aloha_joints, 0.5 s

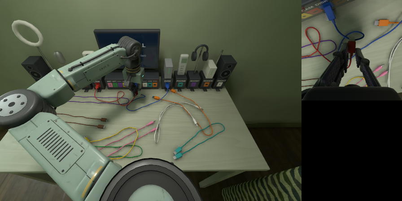R joints -64 96 85 108 -97 -91 -27, 702 74 88, 3 -2 -100, -31 -95 1, 16. Torso joints 608. Base. Head 0 50. Camera 233 0 574, 65 0 -76, 0 -100 0
[-1.119, 1.683, 1.479, 1.889, -1.698, -1.587, -0.463, 0.13, 0.608, 0.000, 0.000, 0.000, 0.002, 0.868]

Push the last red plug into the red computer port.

[-1.061, 1.655, 1.552, 1.645, -1.632, -1.546, -0.595, 0.09, 0.608, 0.000, 0.000, 0.000, 0.002, 0.867]
